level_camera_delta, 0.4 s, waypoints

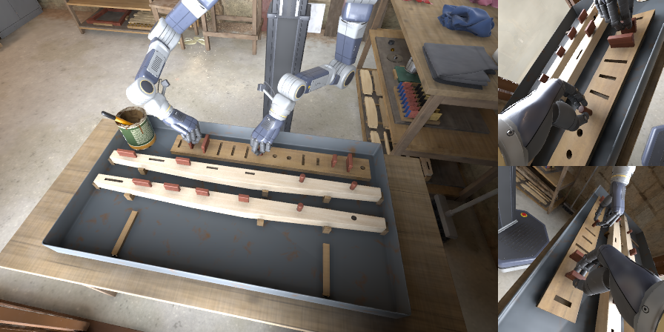R -219 686 635, 0 100 -1, 98 -1 -18, 9, tips 15 33 125, 24 58 126, 7 57 126, -10 40 66, -21 39 60. L 37 687 588, 0 100 0, 71 0 71, 12, tips 15 -34 124, 24 -60 125, 6 -61 125, -10 -40 65, -22 -39 59. Base. Camera 744, -1 80 59, 100 1 0

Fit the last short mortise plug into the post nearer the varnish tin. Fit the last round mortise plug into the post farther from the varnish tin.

R500489500500500500491t502515495i498495498m499495497r500500495l501501496 L500485500500500500488t501489497i499505498m500505498r500500496l501499496
